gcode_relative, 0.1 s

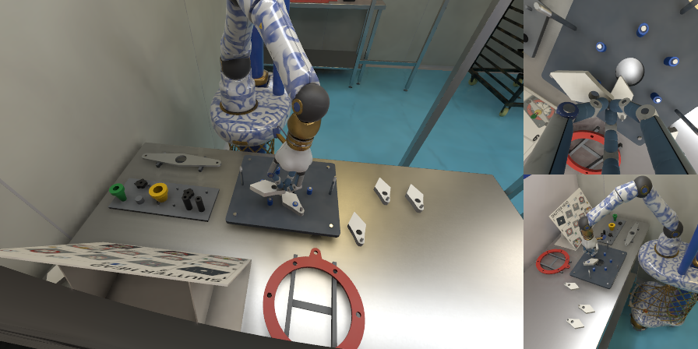R 491 234 116, 3 -14 -99, -13 98 -14, 1, tips 0 -13 145, 5 3 145, -6 4 145. Base. Camera 924 245 620, -67 -12 -73, -16 99 -1

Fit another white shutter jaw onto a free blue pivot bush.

G91 G1 X-10.7 Y23.3 Z0.0 A-0.9 B-0.2 C0.4 S2.8
